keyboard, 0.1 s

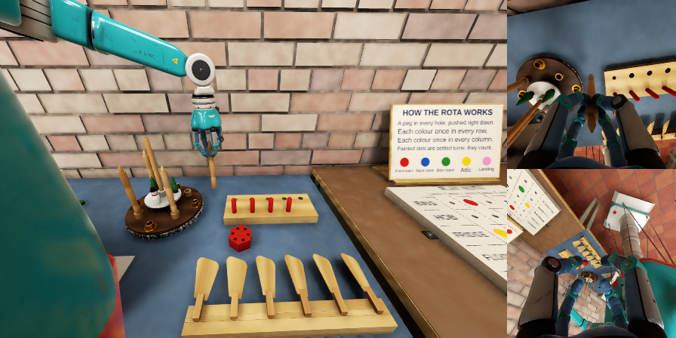R 368 -91 -150, -20 91 36, -96 -11 -26, 40, tips 0 -26 123, 27 0 123, 0 27 123, -27 0 123. L -131 195 478, 0 100 0, 78 0 62, 10, tips 0 11 123, 11 0 123, 0 -12 124, -12 0 123. Base. Head 46 28. Camera 1165, 0 47 88, 100 0 0

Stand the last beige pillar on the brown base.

L> a22 r1 w1 x10
